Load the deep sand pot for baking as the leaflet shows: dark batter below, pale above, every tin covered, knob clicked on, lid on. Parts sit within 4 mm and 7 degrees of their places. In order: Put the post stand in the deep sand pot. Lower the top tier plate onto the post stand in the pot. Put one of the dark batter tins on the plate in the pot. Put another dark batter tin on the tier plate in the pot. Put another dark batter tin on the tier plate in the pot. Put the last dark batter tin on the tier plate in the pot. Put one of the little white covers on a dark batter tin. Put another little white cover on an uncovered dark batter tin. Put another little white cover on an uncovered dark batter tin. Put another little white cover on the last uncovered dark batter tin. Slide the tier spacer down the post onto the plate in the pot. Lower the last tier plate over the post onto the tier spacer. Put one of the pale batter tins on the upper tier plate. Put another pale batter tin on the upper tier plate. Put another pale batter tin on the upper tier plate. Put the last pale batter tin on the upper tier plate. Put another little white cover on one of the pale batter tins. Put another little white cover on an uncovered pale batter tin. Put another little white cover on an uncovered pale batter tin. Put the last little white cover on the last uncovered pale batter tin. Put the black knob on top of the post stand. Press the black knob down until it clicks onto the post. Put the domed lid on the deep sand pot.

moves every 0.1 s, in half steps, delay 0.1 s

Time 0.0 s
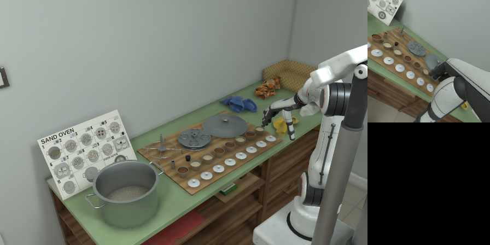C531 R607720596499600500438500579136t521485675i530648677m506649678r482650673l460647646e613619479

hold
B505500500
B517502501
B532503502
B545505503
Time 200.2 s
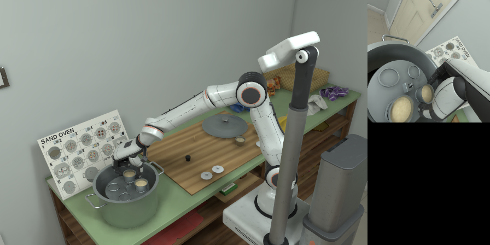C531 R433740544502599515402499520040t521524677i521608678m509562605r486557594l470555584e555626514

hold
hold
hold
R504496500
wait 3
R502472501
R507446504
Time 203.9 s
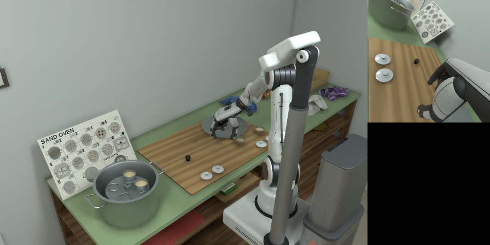C531 R550749631499600502401498513044t521521677i521612678m509562605r486557594l470555584e587629546

R586522564
R580520558498500499500
R563516547
R546512533499500497500
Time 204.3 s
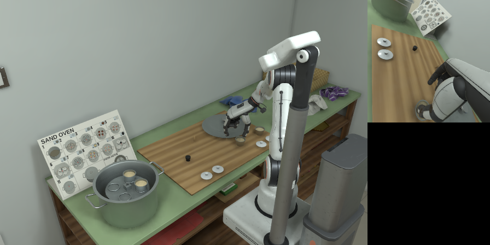C531 R568754644498600500401498512044t521521677i521612678m509562605r486557594l470555584e594636558

R523504517
hold
R499498497
hold
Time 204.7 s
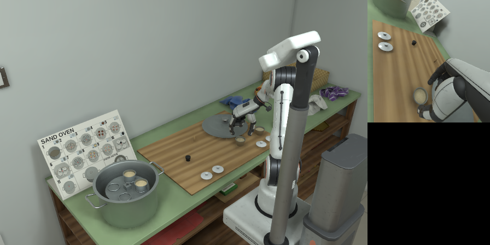C531 R572755647499600500401499512044t521521677i521612678m509562605r486557594l470555584e595638560

hold
hold
R497498496
R496498495
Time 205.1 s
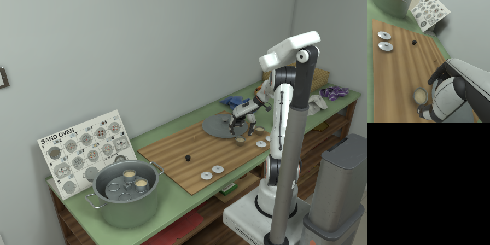C531 R572755647500600500401500512044t521521677i521612678m509562605r486557594l470555584e595638560

hold
hold
hold
R503514499
R503528499
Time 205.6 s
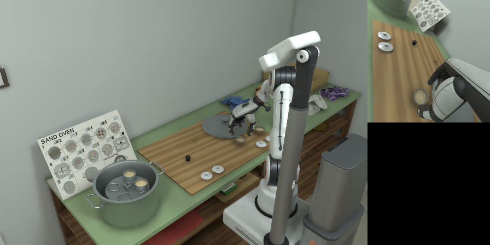C531 R572755647500600500401500512044t521521677i521612678m509562605r486557594l470555584e595638560

R501540498
R501540498
R501534498
R501522498
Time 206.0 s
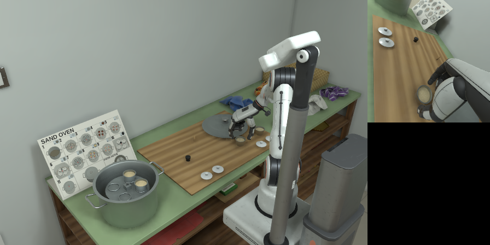C531 R572764647500600500401500512044t521521677i521612678m509562605r486557594l470555584e595641564

R499508497
hold
hold
Rt500505500i500497500
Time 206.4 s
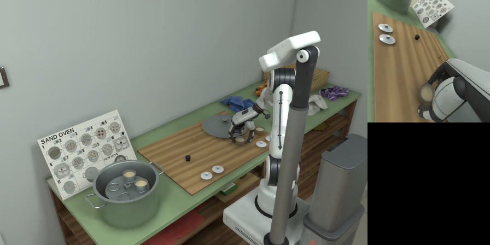C531 R572766647500600500401500512044t521521677i521612678m509562605r486557594l470555584e595642564

Rt500510500i500491500
Rt500513500i500488500
Rt500512500i500488500
Rt500502499i500497499r500500499
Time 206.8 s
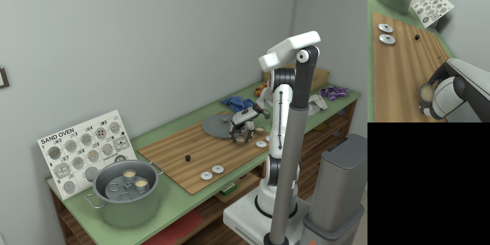C531 R572766647500600500401500512028t521533677i521601679m509562605r486557594l470555584e595642564

Rt501504499i501495499m500500497r500500497l500500498
Rt501508498i501491498m500499495r500500496l501500496
Rt501510498i501491498r500500496l501501496
Rt501511498i501490498m500500495r500500496l501501496
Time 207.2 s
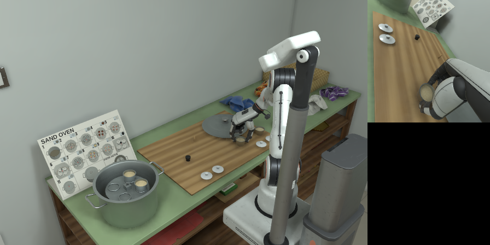C531 R572766647500600500401500512026t521533676i522600678m509561601r486557590l470556581e595642564

Ri501490498m500500495r500500496l501501496
Rm500500496r500501496
Rm500500496r500501496l500501497
Rm500500496r500501496l500501497
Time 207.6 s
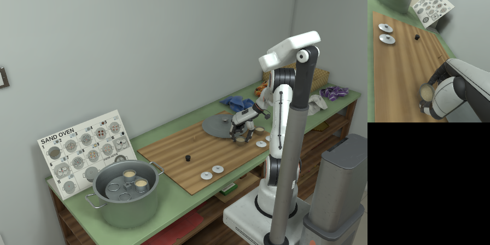C531 R572766647500600500401500512026t522533676i522600678m509561595r486558585l470557576e595642564

R499494497m500500496r500501496l500501497
R497472496m500501496
R493446492r499502498l500501498
R474430473
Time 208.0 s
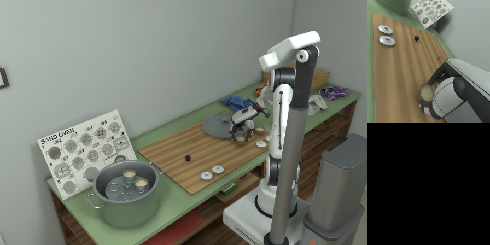C531 R571759646500600500401500512027t522533676i522600678m509562590r486559581l469559573e595639562

R453428452m500502499r499502498l500501499
R436444437
R427460428
R423470423
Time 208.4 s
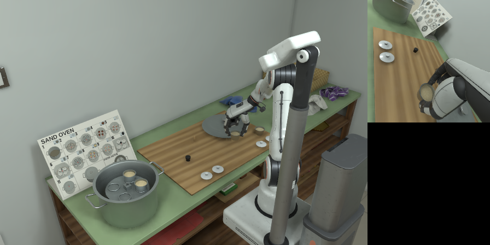C531 R557748632500600501401500512027t522533676i522600678m509564589r485560580l469559572e589629547

R421472422
R421474422
R421476422
R422476425
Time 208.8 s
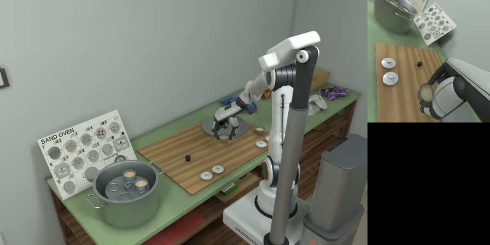C531 R542743618501600500401501512027t522533676i522600678m509564589r485560580l469559572e585623532

R422476425
R423474423
R423474423
R422476425
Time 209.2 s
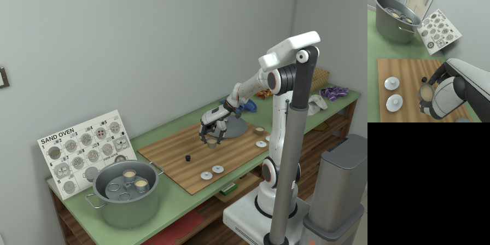C531 R524738601501600500401501512027t522533676i522600678m509564589r485560580l469559572e584620518

R424476426
R424476426
R422474425
R422474425
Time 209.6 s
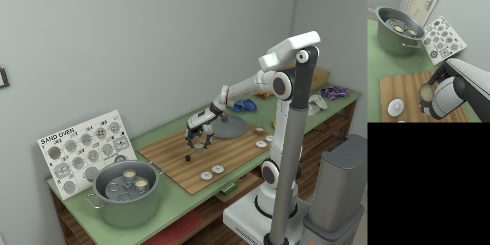C531 R505733583501600500401501512027t522533676i522600678m509564589r485560580l469559572e587619508

R424474426
R424476426
R422476425
R421478427
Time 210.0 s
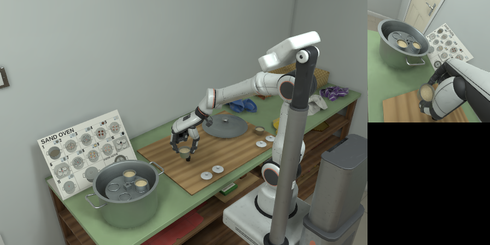C531 R490729569501600500401501512027t522533676i522600678m509564589r485560580l469559572e590619504

R420480424
R422482425
R420484424
R418486425
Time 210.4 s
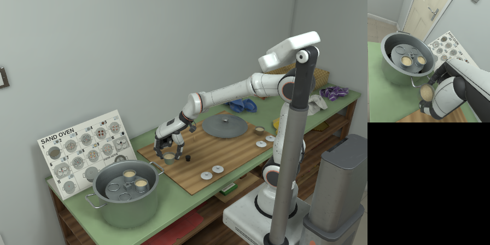C531 R473725553502600500401501512027t522533676i522600678m509564589r485560580l469559572e588619506

R420488424
R420492424
R419494423
R420496424
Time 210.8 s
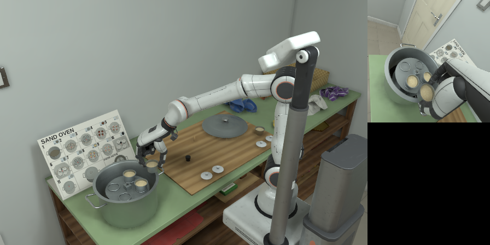C531 R453724534502600500401502512027t522533676i522600678m509564589r485560580l469559572e580620509

R420496424
R419498426
R423502427
R438510442
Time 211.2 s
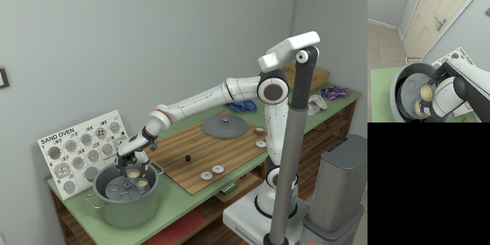C531 R438724520502600500401502512027t522533676i522600678m509564589r485560580l469559572e567622509

R458516460500498504500
R476510481
R491502495
hold
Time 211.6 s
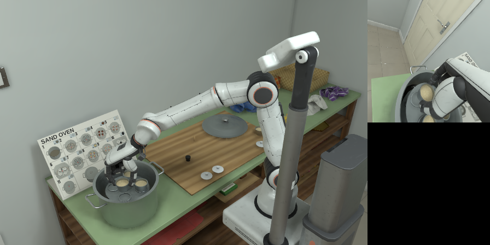C531 R432726514501600501401501511027t522533676i522600678m509564589r485560580l469559572e562623508

hold
hold
hold
R504498505
hold
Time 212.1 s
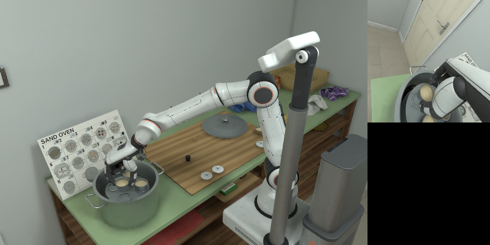C531 R432726514500600500401500511027t522533676i522600678m509564589r485560580l469559572e562623508

hold
hold
R504514502
R504532502
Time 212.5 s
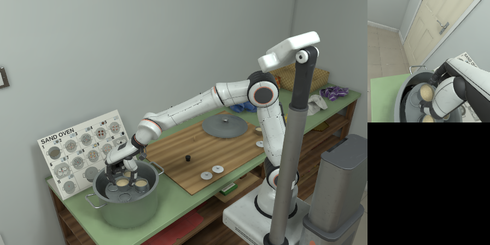C531 R432727514500600500401500511027t522533676i522600678m509564589r485560580l469559572e562623508

R504548502
R502548501
R502540501
R502524501
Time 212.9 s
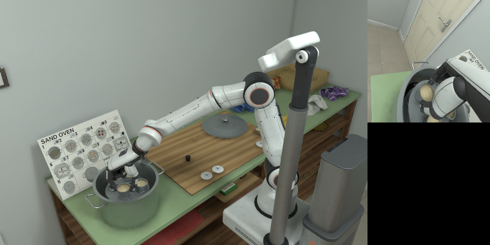C531 R432738515500600500401500511027t522533676i522600678m509564589r485560580l469559572e557625509

R502514501
R502508501t500508499i501492499
Rt500503500i500497500
R502498501t500499500i500501500
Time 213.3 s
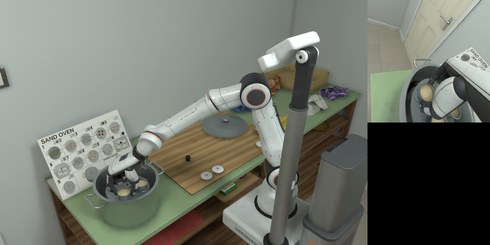C531 R432740515500600500401500511028t521533676i522600678m509564589r485560580l469559572e556625509

Rt500499500i500501500
Rt500498500i500502500
Rt500498500i500502500
Rt500494500i500505500m500499502r500499502l500499502
Rt500494500i500505500m500499508r501496504
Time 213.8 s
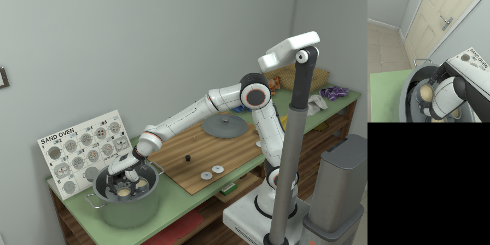C531 R432740515500600500401500511036t521528676i522606678m509564590r486559581l469559573e556625509

Ri500504500m500499508r500498508l501497507
Rm500500509r500499506l501499504
Rt500499500m500499508r500500504l501498507
Rm500499507r500500503l501499506
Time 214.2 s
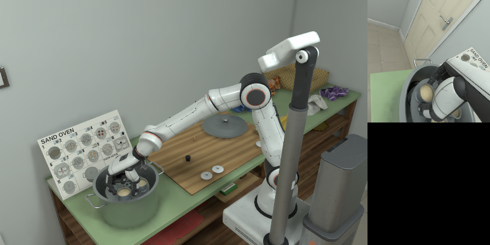C531 R432740515500600500401500511039t521525676i522608678m509563601r486557588l469557579e556625509

Rr500500503
Rr500500503
Rr500500503l500500501
Rr500500503
hold
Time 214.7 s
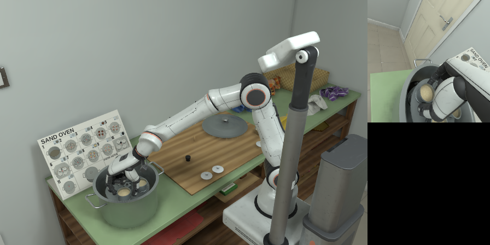C531 R432740515500600500401500511039t521525676i522608678m509562605r486557592l469556584e556625509

R503498499
hold
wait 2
R502472501
R507446504
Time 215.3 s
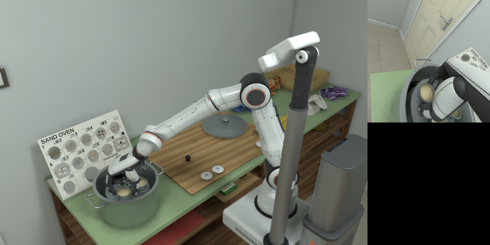C531 R432738515500600500401500511039t521525676i522608678m509562605r486557594l469556584e557625509

R528434524
R553446546t500497500i500503500
R569466562498498499500t500496500i500504500
R578486571
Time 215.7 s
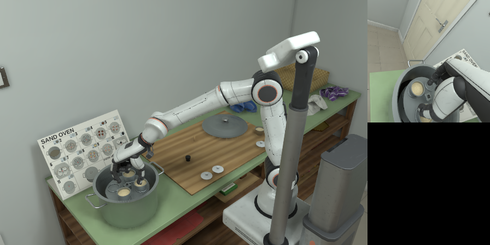C531 R441727523499600500401499511043t521522676i522611678m509562605r486557594l469556584e569621509

R581498573499498497500
R583500574501496498500
R583502574
R583504574500498496500
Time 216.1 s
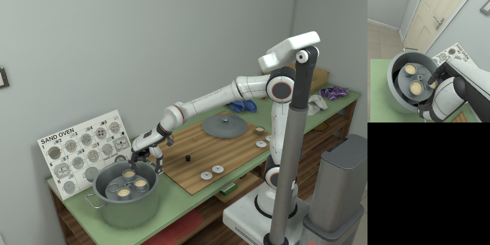C531 R458727539498600500400498508045t521521676i522612678m509562605r486557594l469556584e582620508

R582506575500496496500
R582506575
R585508575502496496500
R583510574
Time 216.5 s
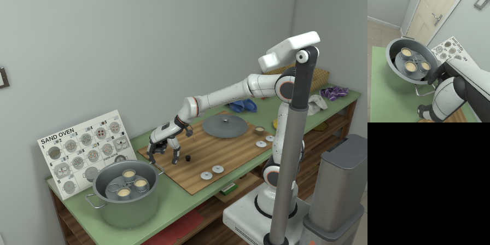C531 R476728554499600500400499506045t521521676i522612678m509562605r486557594l469556584e588619506

R582514575499496497500
R581514574499496497500
R582516575500496496500
R583518574
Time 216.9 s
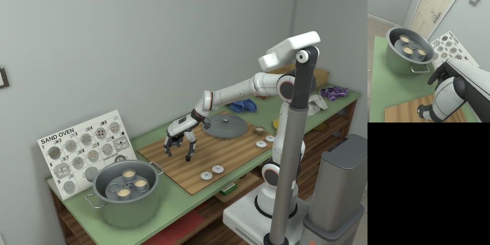C531 R493730570499600499400499503045t521521676i522612678m509562605r486557594l469556584e588619505

R581520573502496496500
R581520573
R581518573500496496500
R581518573
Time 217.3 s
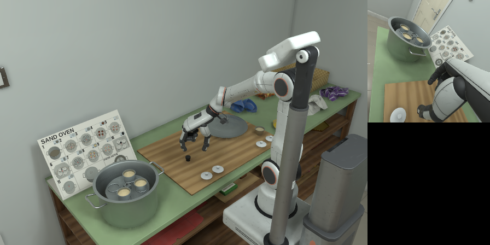C531 R511734586499600500400499500045t521521676i522612678m509562605r486557594l469556584e585619510

R580518572500496496500
R583520574500496496500
R581518573499496497500
R580518572499496497500
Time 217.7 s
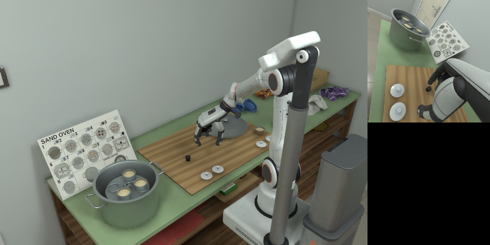C531 R528738601499600499400499497045t521521676i522612678m509562605r486557594l469556584e584621522

R581518574500496496500
R581518573500496496500
R581518573501496498500
R581518573501496498500
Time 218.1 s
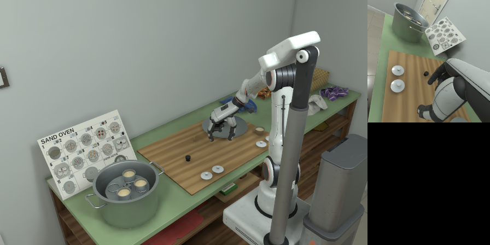C531 R545741617499600500400499494045t521521676i522612678m509562605r486557594l469556584e586624536

R581518573
R581518573500496496500
R580518572
R580518572501496498500
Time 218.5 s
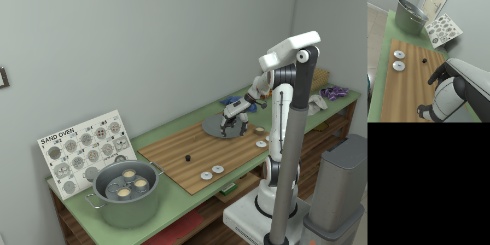C531 R563745633499600499400499491045t521521676i522612678m509562605r486557594l469556584e590631551

R578516571
R580516572501498498500
R578516571502498496500
R578518571502496496500
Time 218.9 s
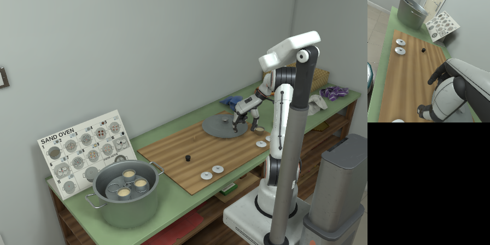C531 R580749648499600499401499489045t521521676i522612678m509562605r486557594l469556584e598642565

R578516571
R580516572501498498500
R575516567
R571516563503498499500
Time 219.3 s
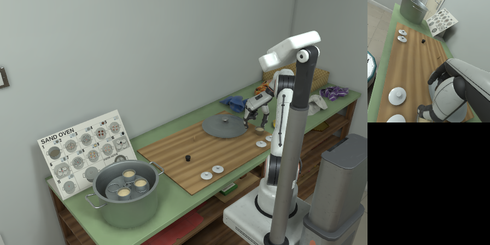C531 R599753665499600499401499487045t521521676i522612678m509562605r486557594l469556584e606659578

R558512553
R539508537502498496500
R519502519
hold
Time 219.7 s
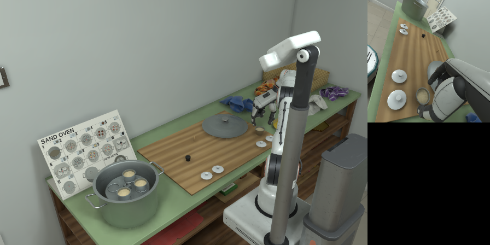C531 R607755672500600499401500486045t521521676i522612678m509562605r486557594l469556584e611673585

hold
hold
R499498497
R499500497
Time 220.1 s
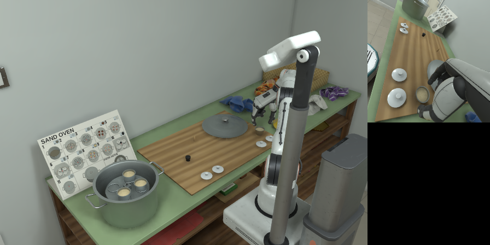C531 R607755672501600499401500486045t521521676i522612678m509562605r486557594l469556584e610673584

R491512500502500501500
R484526501
R487540500
R496544498
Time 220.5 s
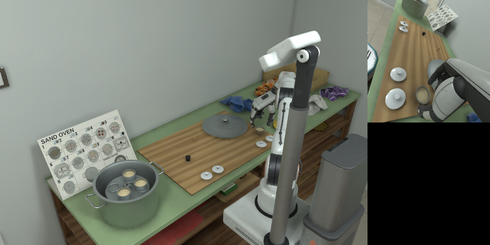C531 R604762673500600500401500486045t521521676i522612678m509562605r486557594l469556584e610674585

R499534497502500501500
R499518497
R501508498
hold
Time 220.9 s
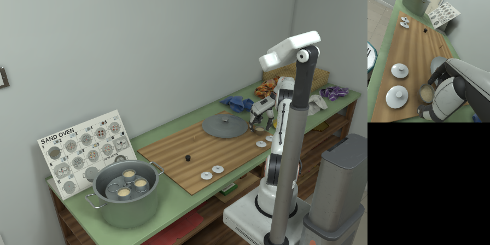C531 R604766673500600500401500486045t521521676i522612678m509562605r486557594l469556584e610676586

hold
Rt500505500i500497500
Rt500510500i500492500
Rt500513500i500488500
Rt500511500i500488500
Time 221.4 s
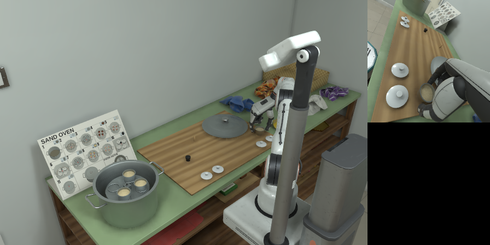C531 R604766673500600500401500486035t521528676i522607678m509562605r486557594l469556584e610676586

Rt501500500i500499500l501500500
Rt500503499i500496499m500500498r500500498l501500499
Rt501507498i501492498m500499495r500500496l501501496
Rt500510498i501491498r500500496
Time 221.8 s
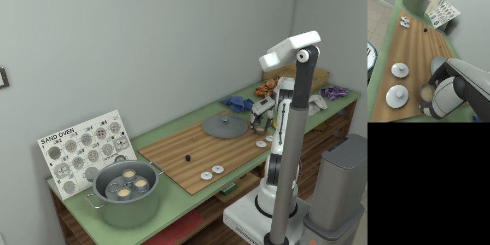C531 R604766673500600500401500486029t521532676i522602678m509562604r486557593l470556584e610676586

Rt500510498i501489498m500500495r500500496l501501496
Rm500500495r500500496l501501497
Rr500500496l501501497
Rt501510499m500500496r500501496l500501497
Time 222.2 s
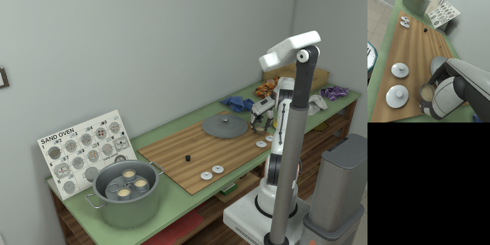C531 R604766673500600500401500486026t521533676i522600678m509561597r486557587l470557578e610676586

Rm500500496r500501496l500500497
Rm500500496r499501496l500501497
Rt501510498m500501496r499501496l500501497
R498496495
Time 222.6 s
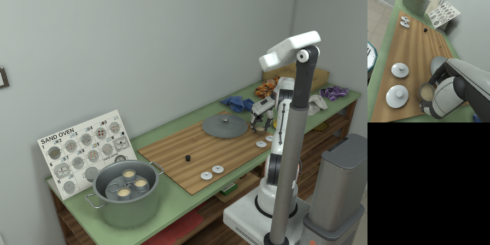C531 R604766673500600500401500486025t521534676i522599677m509561592r486558582l470558574e610676586

R497496494i501490498m500502498r500502498l500501498
hold
hold
hold
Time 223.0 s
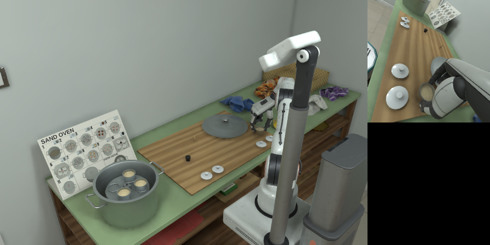C531 R604766673500600500401500486026t521534676i521600677m509564589r486560580l469560572e610675586

R499472497
R493446492
R472430476500498500500
R450432458500496500500
